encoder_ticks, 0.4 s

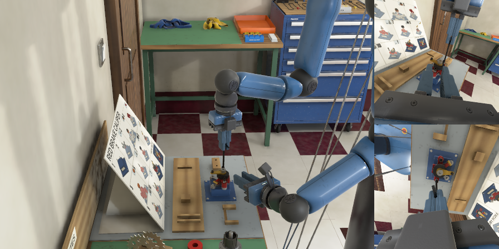R joints -28 3 106 0 -109 -82, 404 -46 161, 0 0 -100, 94 34 0, 4. L joints 22 -19 87 84 -79 68, 366 96 128, 48 -86 -17, -87 -49 0, 20. Torso joints 836. Base. Camera 556 1164 881, -2 -88 -47, -100 3 -1
1732,2078,3257,2044,810,1112,4,2296,1827,3034,3002,1144,2827,20,836,0,0,2048

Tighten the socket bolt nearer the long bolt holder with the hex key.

1732,2077,3251,2047,816,1666,0,2296,1828,3033,3001,1144,2828,20,836,0,0,2048
